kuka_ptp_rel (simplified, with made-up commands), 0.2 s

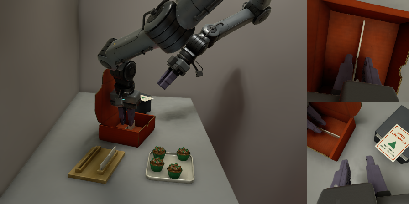R joints 9 56 -55 115 -13 -33 54, 403 -177 159, 53 37 -77, 57 -82 0, 30. L joints 40 10 -64 54 -59 -31 18, 471 13 55, 0 -26 -97, -100 0 0, 20. Torso joints 624. Base. Camera 71 1015 475, 28 -91 -30, -95 -31 6

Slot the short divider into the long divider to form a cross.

L: PTP_REL {A1 -0.23, A2 3.59, A3 1.98, A4 7.10, A5 -4.18, A6 -1.32, A7 3.82}
L: GRIP(26.2)
